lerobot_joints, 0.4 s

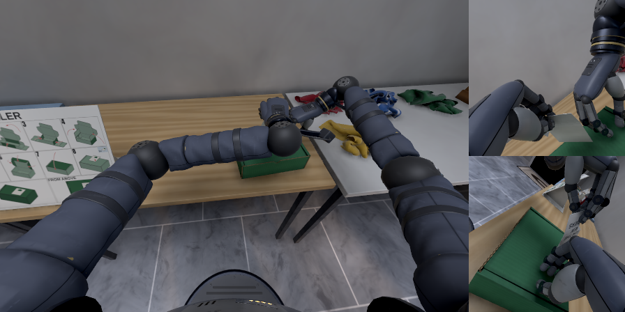R joints 66 32 -45 53 103 -97 -82, 605 -214 874, -3 20 -98, -17 97 20, 14, tips 15 33 124, 21 62 125, 4 62 125, -13 62 121, -27 64 110. L joints 72 -1 -78 97 -1 -93 77, 583 -132 969, 59 -5 -80, -80 6 -59, 0, tips 14 -42 124, 21 -52 125, 4 -51 126, -12 -46 121, -28 -49 109. Torso joints 594. Base. Head 0 49. Camera 127 0 1303, 66 0 -75, 0 -100 0
{"right_j1.pos": 66.5, "right_j2.pos": 31.8, "right_j3.pos": -44.9, "right_j4.pos": 53.2, "right_j5.pos": 103.5, "right_j6.pos": -97.4, "right_j7.pos": -81.5, "right_grip.pos": 14, "right_thumb_x.pos": 15.1, "right_thumb_y.pos": 33.0, "right_thumb_z.pos": 124.3, "right_index_x.pos": 20.8, "right_index_y.pos": 62.1, "right_index_z.pos": 125.3, "right_middle_x.pos": 3.9, "right_middle_y.pos": 61.6, "right_middle_z.pos": 124.8, "right_ring_x.pos": -12.8, "right_ring_y.pos": 62.2, "right_ring_z.pos": 121.5, "right_little_x.pos": -27.3, "right_little_y.pos": 63.9, "right_little_z.pos": 109.6, "left_j1.pos": 71.9, "left_j2.pos": -0.6, "left_j3.pos": -78.0, "left_j4.pos": 96.7, "left_j5.pos": -0.6, "left_j6.pos": -92.8, "left_j7.pos": 76.6, "left_grip.pos": 0, "left_thumb_x.pos": 13.7, "left_thumb_y.pos": -42.5, "left_thumb_z.pos": 123.9, "left_index_x.pos": 21.4, "left_index_y.pos": -51.8, "left_index_z.pos": 125.0, "left_middle_x.pos": 4.2, "left_middle_y.pos": -51.1, "left_middle_z.pos": 125.5, "left_ring_x.pos": -12.3, "left_ring_y.pos": -46.1, "left_ring_z.pos": 120.8, "left_little_x.pos": -27.9, "left_little_y.pos": -49.3, "left_little_z.pos": 109.4, "t1.pos": 594.2, "forward.pos": 0.0, "left.pos": 0.0, "turn_left.pos": 0.0, "pan.pos": 0.1, "tilt.pos": 48.6}

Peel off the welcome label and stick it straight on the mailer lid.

{"right_j1.pos": 66.8, "right_j2.pos": 31.8, "right_j3.pos": -44.5, "right_j4.pos": 53.3, "right_j5.pos": 103.7, "right_j6.pos": -98.0, "right_j7.pos": -80.9, "right_grip.pos": 21, "right_thumb_x.pos": 16.1, "right_thumb_y.pos": 26.8, "right_thumb_z.pos": 125.5, "right_index_x.pos": 20.8, "right_index_y.pos": 62.2, "right_index_z.pos": 125.3, "right_middle_x.pos": 4.4, "right_middle_y.pos": 62.3, "right_middle_z.pos": 124.6, "right_ring_x.pos": -13.0, "right_ring_y.pos": 62.8, "right_ring_z.pos": 121.7, "right_little_x.pos": -27.2, "right_little_y.pos": 64.0, "right_little_z.pos": 109.5, "left_j1.pos": 70.6, "left_j2.pos": -0.8, "left_j3.pos": -87.0, "left_j4.pos": 98.9, "left_j5.pos": -19.3, "left_j6.pos": -95.5, "left_j7.pos": 83.9, "left_grip.pos": 0, "left_thumb_x.pos": 13.7, "left_thumb_y.pos": -50.5, "left_thumb_z.pos": 120.8, "left_index_x.pos": 20.3, "left_index_y.pos": -45.9, "left_index_z.pos": 122.9, "left_middle_x.pos": 4.5, "left_middle_y.pos": -46.6, "left_middle_z.pos": 123.4, "left_ring_x.pos": -12.2, "left_ring_y.pos": -46.0, "left_ring_z.pos": 120.7, "left_little_x.pos": -27.8, "left_little_y.pos": -49.3, "left_little_z.pos": 109.4, "t1.pos": 593.9, "forward.pos": 0.0, "left.pos": 0.0, "turn_left.pos": 0.0, "pan.pos": 0.0, "tilt.pos": 48.6}
